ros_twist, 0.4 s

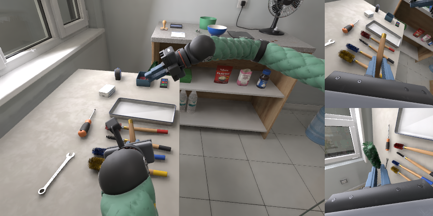R 834 -270 278, 82 24 -51, -44 -29 -85, 11. L 820 -32 175, 23 -80 -55, -92 -36 14, 16. Camera 680 308 577, 14 -79 -59, -98 -20 4

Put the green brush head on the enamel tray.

right_twist: {linear: {x: 0.077, y: -0.068, z: -0.059}, angular: {x: 0.63, y: 0.30, z: -0.59}}
right_gripper: {position: 0.000}
left_twist: {linear: {x: -0.007, y: 0.013, z: -0.041}, angular: {x: 0.25, y: 0.23, z: 0.88}}
left_gripper: {position: 0.000}
